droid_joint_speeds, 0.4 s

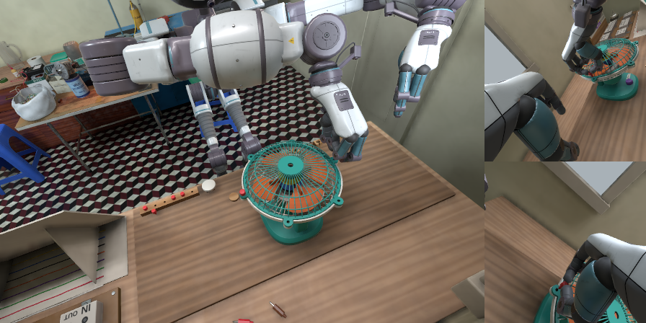R joints 147 14 -97 87 75 -84 73, 823 114 1015, -4 -10 -99, 100 -2 -4, 0, tips 24 43 133, 27 70 135, 9 55 79. L joints 149 67 -96 98 112 -57 -16, 781 320 1062, 12 -12 -99, -70 70 -17, 38, tips 22 -18 153, 22 -98 155, 9 -54 92. Torso joints 271. Base. Camera 1143 -180 1454, -67 14 -73, 35 93 -13

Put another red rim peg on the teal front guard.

[-0.03, 0.02, 0.00, 0.03, -0.01, 0.03, 0.00, 1.00, 0.000, 0.000, 0.000, 0.000, 0.000, 0.000, 0.000, 0.000, 0.000, 0.00, 0.00, 0.00, 0.00, 0.00, 0.00, 0.00, 0.68, 0.000, 0.000, 0.000, 0.000, 0.000, 0.000, 0.000, 0.000, 0.000, 0.000, 0.000, 0.000, 0.000]
